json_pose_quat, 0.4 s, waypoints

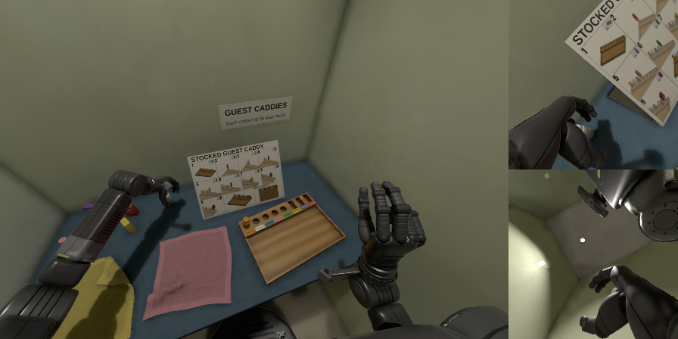R 242 -261 443, 83 -10 55, -52 23 82, 50, tips 15 14 124, 24 79 125, 6 80 125, -10 40 66, -22 39 59. L 560 262 126, -1 -1 -100, -97 23 0, 58, tips 15 -10 124, 24 -83 125, 6 -83 126, -10 -40 66, -22 -39 59. Base. Head -9 43. Camera 72 -12 689, 73 -11 -68, -15 -99 0
{"right": {"position": [0.242, -0.261, 0.443], "rotation": [0.706, 0.327, 0.345, 0.525], "gripper": 0.050, "thumb": [0.015, 0.014, 0.124], "index": [0.024, 0.079, 0.125], "middle": [0.006, 0.080, 0.125], "ring": [-0.010, 0.040, 0.066], "little": [-0.022, 0.039, 0.059]}, "left": {"position": [0.560, 0.262, 0.126], "rotation": [0.005, 0.621, -0.784, 0.002], "gripper": 0.058, "thumb": [0.015, -0.010, 0.124], "index": [0.024, -0.083, 0.125], "middle": [0.006, -0.083, 0.126], "ring": [-0.010, -0.040, 0.066], "little": [-0.022, -0.039, 0.059]}, "base": [0.000, 0.000, 0.000], "head": [-0.150, 0.744]}

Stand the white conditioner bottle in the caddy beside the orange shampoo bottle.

{"right": {"position": [0.243, -0.261, 0.443], "rotation": [0.706, 0.327, 0.344, 0.525], "index": [0.023, 0.079, 0.125], "little": [-0.021, 0.039, 0.059]}, "left": {"position": [0.640, 0.326, 0.127], "rotation": [-0.001, 0.658, -0.753, 0.000], "index": [0.024, -0.083, 0.126], "little": [-0.021, -0.040, 0.059]}}
